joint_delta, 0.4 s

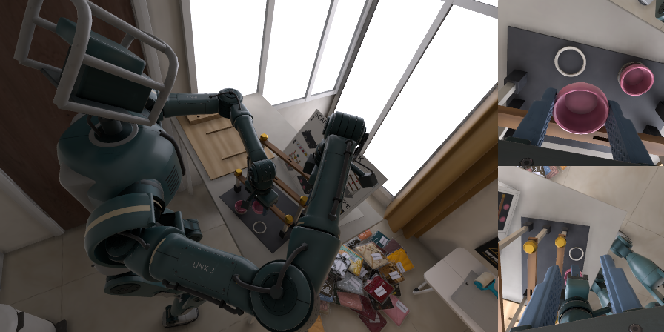R joints 117 44 -91 92 110 -106 97, 458 -218 379, 1 0 -100, -71 -70 0, 41. L joints 87 2 -96 92 -98 86 114, 395 -72 130, 7 3 -100, -40 92 0, 50. Torso joints 396. Base. Camera 158 -492 869, 26 62 -74, 95 -31 8

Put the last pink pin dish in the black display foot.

L429444444434437441510496 B500500500
